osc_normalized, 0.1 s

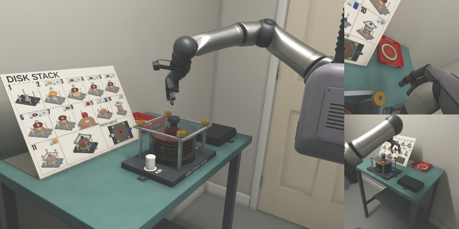R 543 -45 181, 0 0 -100, 73 -69 0, 29, tips 13 11 104, 12 68 105, 5 37 62, -8 34 55. Base. Camera 33 727 388, 52 -81 -27, -83 -55 5

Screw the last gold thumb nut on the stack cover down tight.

[-0.063, -0.087, 0.065, -0.001, 0.001, 0.175, 0.29, 0.000, 0.000, 0.000, 0.000, 0.000, 0.000, 0.000, 0.000, 0.000, 0.000, 0.000, 0.000, 0.000, 0.000, 0.000]
